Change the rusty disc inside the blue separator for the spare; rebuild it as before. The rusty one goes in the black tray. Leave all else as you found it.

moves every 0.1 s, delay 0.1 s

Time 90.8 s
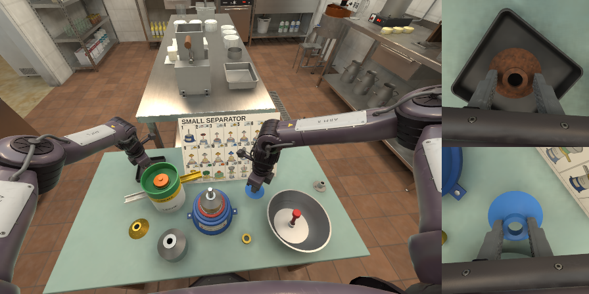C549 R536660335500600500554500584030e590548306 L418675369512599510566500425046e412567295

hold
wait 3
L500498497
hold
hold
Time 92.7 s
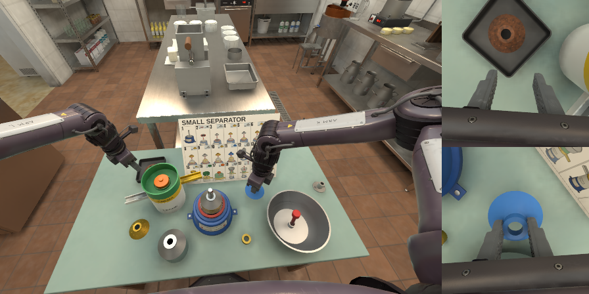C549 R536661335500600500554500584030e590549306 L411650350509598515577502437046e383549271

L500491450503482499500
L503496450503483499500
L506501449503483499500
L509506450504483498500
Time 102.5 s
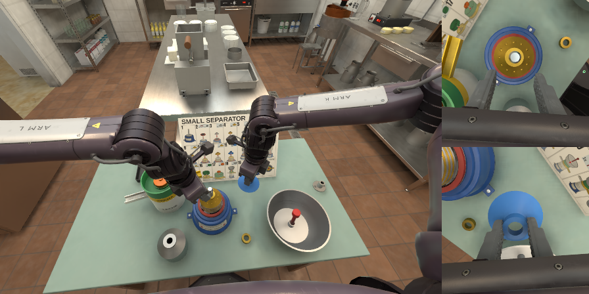C549 R525635330500600500551500586030e588537305 L486623311525595517556500417055e398545287

R469456486500497500500e478472500 L467522468496502507540
R466459484499497500500e474467498 L466529466495502509533
R461466482499497500500e466469498 L467534466494502510500
R458476481500497500500e462476499 L469535469494503509500
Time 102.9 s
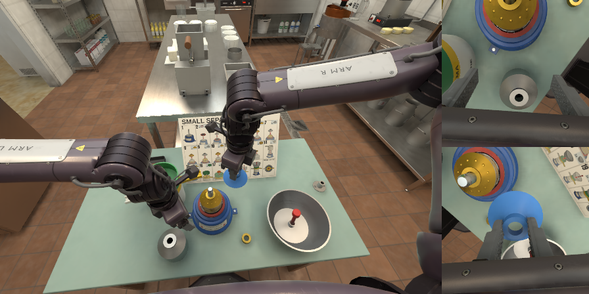C549 R508615323500600500547500588030e576521305 L470636296512599509554501416108e391548281

R459492482500497500500e463490503 L473535473494503509500
R465507484e467503507 L478534477495502508500
R478514490500498501500e477508507 L487526486497501506500
R491514495 L494517493498501504500
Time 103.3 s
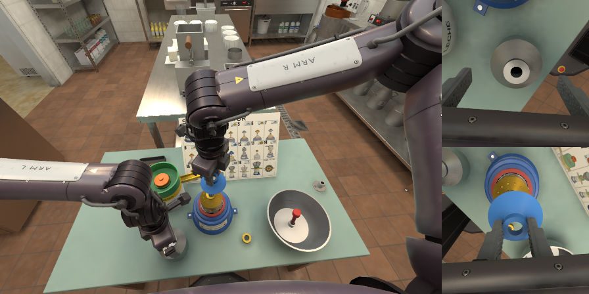C549 R493616317501600500543500590030e562520307 L460651287502600501551500414110e392554282

R499508497 L499508497
R501502498500500500500
R501499499
hold
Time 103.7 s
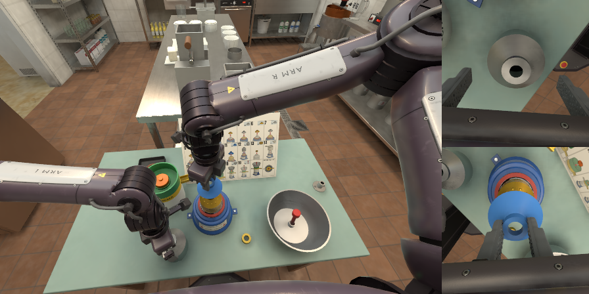C549 R492618316501600500543500590030e561521307 L459653286500600500550500414110e392555282

L501499499
hold
hold
R503500499
hold
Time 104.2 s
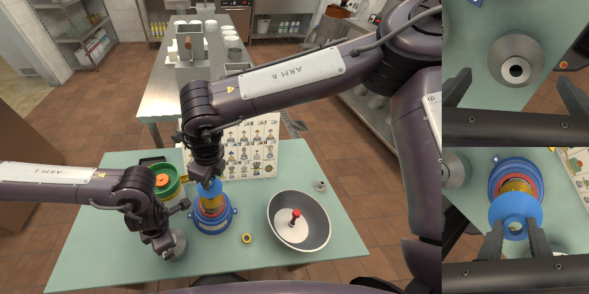C549 R492618316501600500543500590030e561521307 L459653286500600500550500414110e392555282

hold
hold
R501505499
R500511500
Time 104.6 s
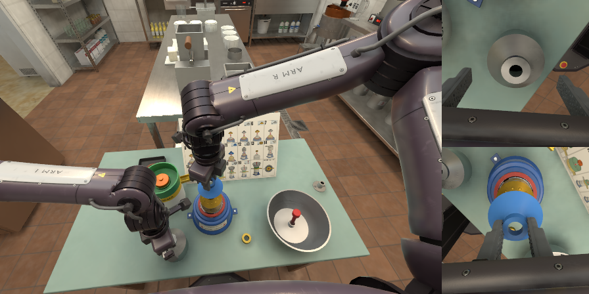C549 R493619316501600500543500590030e561521307 L460653286500600500550500414110e392555282

R500517500
R501522499
R501523498
R501522499
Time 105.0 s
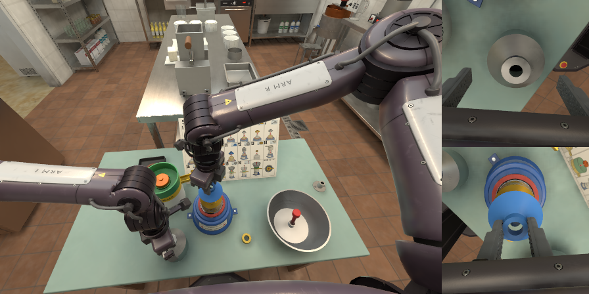C549 R493627316501600499543500590030e560526309 L460653286500600500550500414110e392555282

R501520499
R501516499e495507502
R501511499
R501505499500500500520
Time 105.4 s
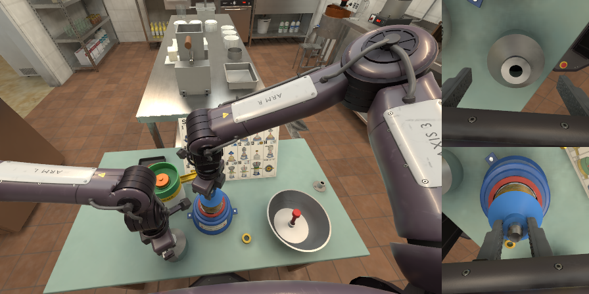C549 R493635316501600500543500590030e558530311 L460652286500600500550500414110e392555282

R501502499
hold
hold
hold
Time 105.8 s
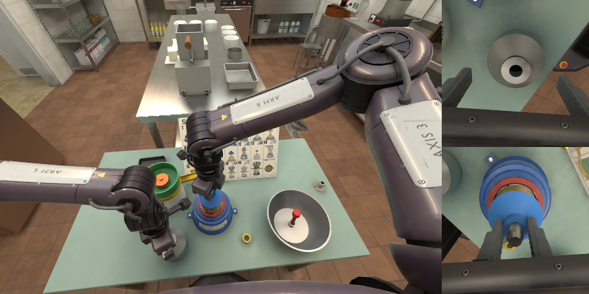C549 R493636317501600499543500590031e557531311 L460652286500600500550500414110e392555282

hold
hold
hold
R501493499 L501504499
R501485499 L501509499
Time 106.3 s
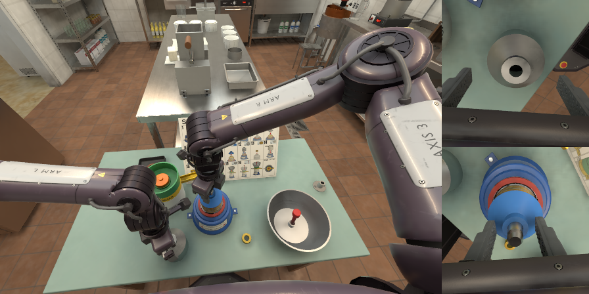C549 R493636316501600499543500590050e557531311 L460652286500600500550500414110e392555282

R501476499 L501516499
R501470498 L502522499
R504471497 L501524499
R507478495 L501524499
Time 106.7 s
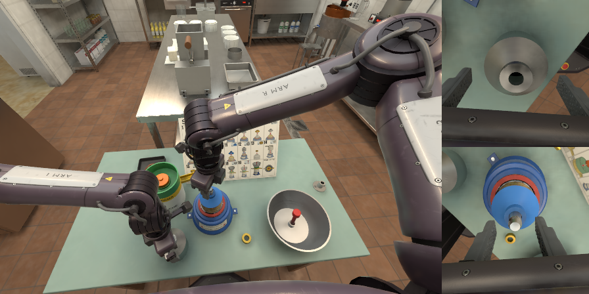C549 R493625316501600500543500590050e560524309 L460661286500600500550500414110e394561283

R515491491500499501500e515493496 L501521500
R525505487500498500500e521498497 L501517499
R534517482500496500500e526506498 L501512499
R538524479500495500500e530511499 L501507499500500500460
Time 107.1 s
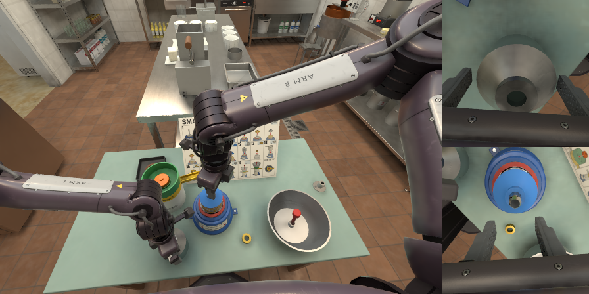C549 R501624312501600500541500591050e570523307 L460670286500600500550500414110e395566283

R540528477500495500500e530514499 L501502499500500500460
R539529477500494500500e529515498 L501500499500500500460
R539530478500494500500e528515496
R538531479500494500500e528518495 L500500499500499500460
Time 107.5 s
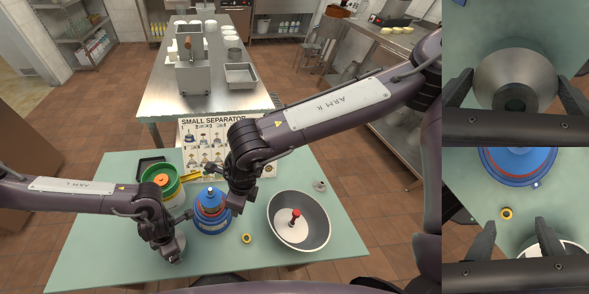C549 R518636303500600500533500594050e582530306 L460671286500600500550500414093e395566283

R535529480500495500500e532529494 L500500499500499500490
R531525482500495500500e535537491 L500500499500500500490
R523518487e526528491 L500500499500500500490
R514511492501498500500e518519492
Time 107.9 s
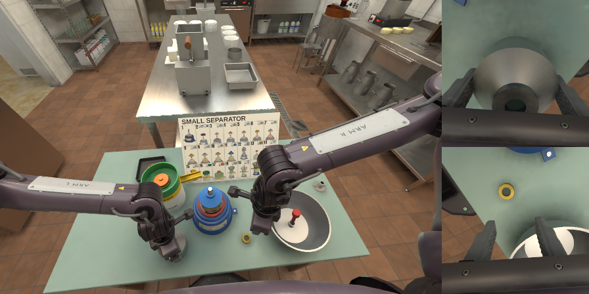C549 R532649295500600499525501597050e596543303 L459671286500600500551500414093e394566283

R506505496 L500500500
hold
hold
hold
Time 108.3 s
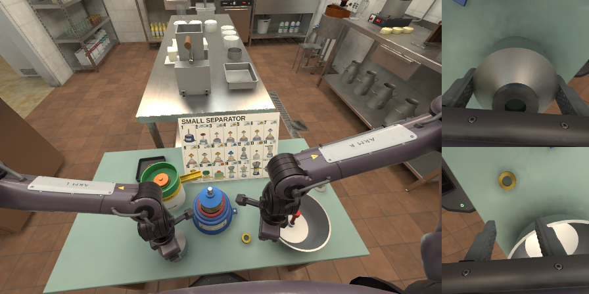C549 R535651294500600500524500597050e598545302 L460671286500600500551500414093e395566283

hold
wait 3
R499500499 L500500498
R498500499
hold
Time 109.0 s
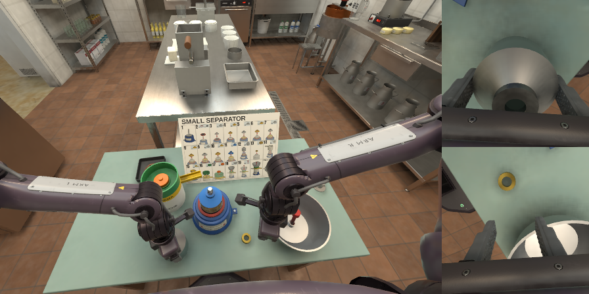C549 R534651294500600500524500597050e598545302 L460671286500600500551500414093e394566283

R500499498
hold
L501499499
L500494499
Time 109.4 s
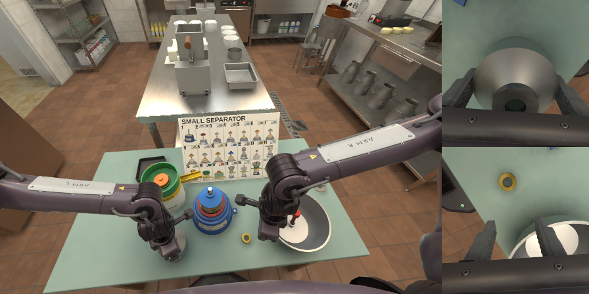C549 R534651293500600500524500597050e598545302 L460671286500600500551500414093e395566283

L501485500
L503471502e500483503
L506458505e501475505
L510451508e503474506
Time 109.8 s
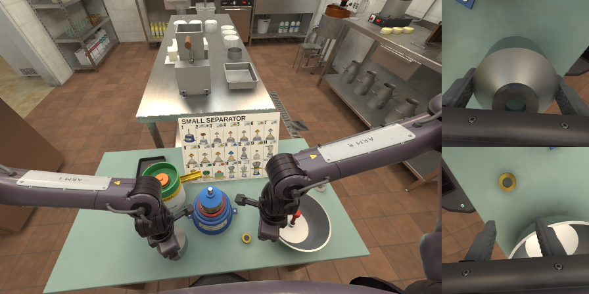C549 R534651293500600500524500597050e598545302 L461660287500600500551500414093e394559284

L513449511500499500500e510467510
L515449513500498500500e516453511
L517450514e518448508
L519451516500499500500e520450504
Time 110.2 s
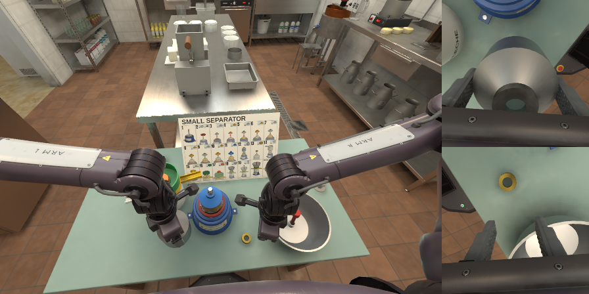C549 R534651293500600500524500597050e598545302 L467637293500600500553500415093e400541288

L521452517500498500500e521453501
L522454519500498500500e523458499
L524457522e523469500
L529463526500499500500e529474503
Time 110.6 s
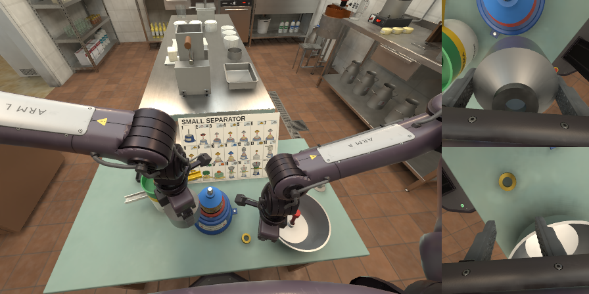C549 R534651293500600500524500597050e598545302 L477617302500600500555500416093e409522288

L531473529500498500500e535476505
L531489528e535488509
L527504524501499500500e531502513
L516512515501499500500e520508511
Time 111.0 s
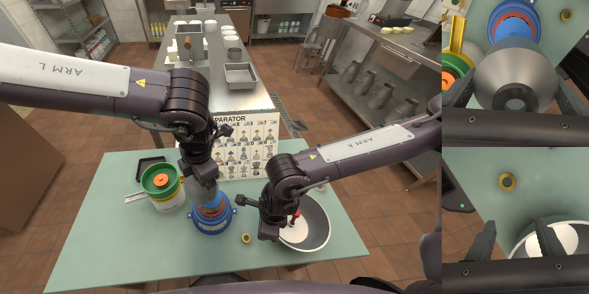C549 R534651293500600500524500597050e597545302 L490612314499600500556500417093e424517292

L506513506e509508507
L501508501
hold
L499499498
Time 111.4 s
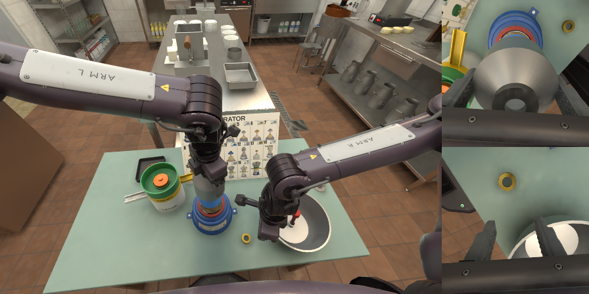C549 R534651293500600500524500597050e598545302 L492616316500600500557500418093e427519293

hold
hold
hold
L498498499
hold
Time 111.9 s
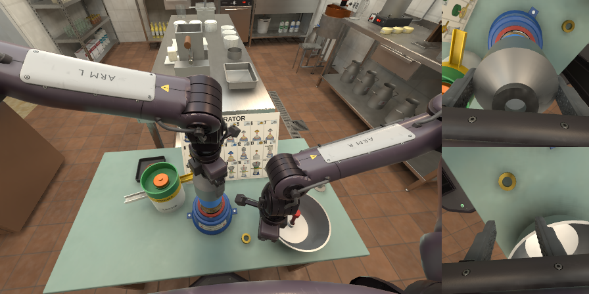C549 R534651293500600500524500597050e598545301 L492616316499600500557500418093e426519293

hold
hold
L499505499
L499512499
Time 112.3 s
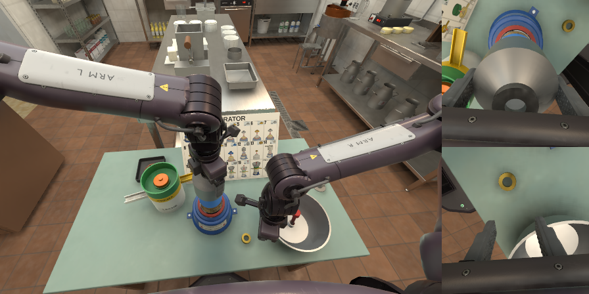C549 R534651293500600500524500597050e598545302 L492616316499600500557500418093e426519294

L499521499
L499529498
L499533498
L499534499e506519509
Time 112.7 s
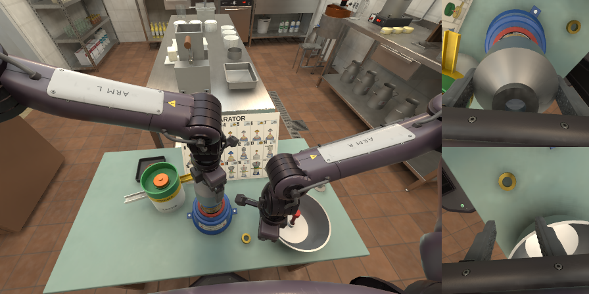C549 R534651293500600500524500597050e598545301 L492629316499600500557500418093e428526297

L500531499e506516507
L499526499e505515506
L499521499e504513505
L499516499e503511504
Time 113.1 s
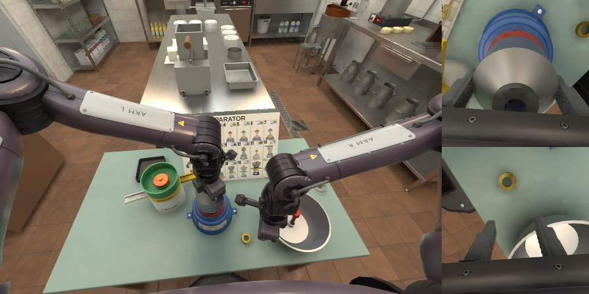C549 R534651293500600500524500597050e598545301 L492642316499600500557500418093e430533300

L499511499e502506502
L499506498500500499517
L499502499
hold
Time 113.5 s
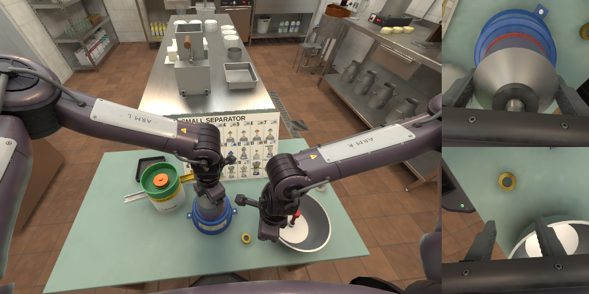C549 R534651293500600500524500597050e598545301 L492645316500600500557500418093e431535300

hold
hold
hold
hold
hold
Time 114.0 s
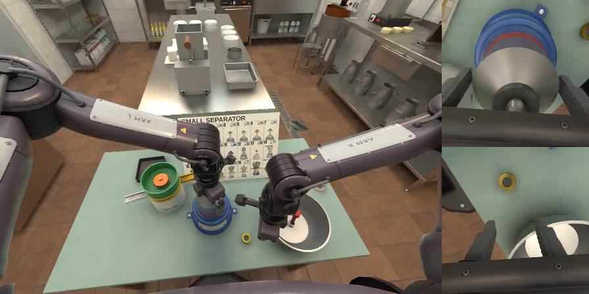C549 R534651293500600500524500597050e598545301 L492645316500600500557500418110e431535300

L500493499
L500485499
L499476499
L499469498500500500460
